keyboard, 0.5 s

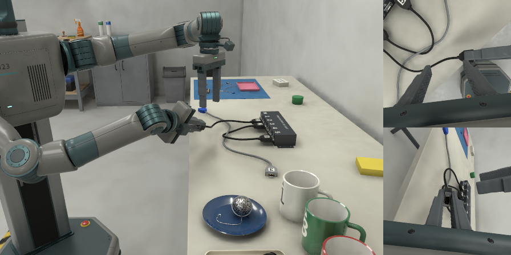R 20 399 1004, 52 38 76, 55 -83 4, 14. L 57 328 1055, 1 100 -1, -61 0 -80, 70. Camera 484, -1 37 93, 100 2 0

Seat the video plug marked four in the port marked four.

R> k9 q7 l14 x14 L> d5 f8 w3 k9 e42 l5
